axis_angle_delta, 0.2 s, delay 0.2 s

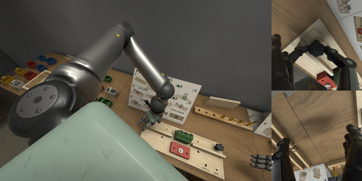R 519 -432 121, 0 0 -100, 0 100 0, 126, tips 0 -75 145, 23 74 147, 0 74 147, -23 74 147. L 365 133 80, 1 1 -100, 92 -40 0, 29, tips 0 24 145, 23 -85 142, 0 -22 146, -23 -78 145. Base. Head 42 53. Camera 112 48 729, 45 40 -80, 67 -75 0

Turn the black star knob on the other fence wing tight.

right position: 0.0 0.0 0.0; thumb: 0.0 0.0 0.0; index: 0.0 0.0 0.0; middle: 0.0 0.0 0.0; ring: 0.0 0.0 0.0
left position: -0.1 -0.1 0.0; rotation: 0.00 0.00 -1.00 48.7; gripper: 1.5; thumb: 0.0 -1.3 -0.4; index: 0.0 0.2 0.0; middle: 0.0 1.8 -0.6; ring: 0.0 0.0 0.0
base: 0.0 0.0 0.0
head: -0.1 0.0
